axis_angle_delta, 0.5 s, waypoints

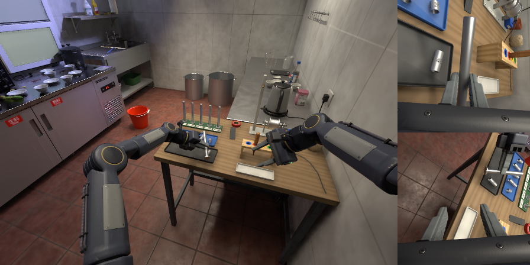R 581 -23 235, 19 59 -79, 74 44 51, 51. L 731 223 101, 51 -63 -59, -1 -69 73, 15. Camera 57 29 685, 77 26 -58, 32 -95 0

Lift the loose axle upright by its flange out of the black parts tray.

right position: 4.0 1.5 -7.0; rotation: 0.75 0.37 -0.55 33.6
left position: -1.5 -4.7 1.5; rotation: 0.00 -0.80 -0.60 34.2; gripper: 0.0
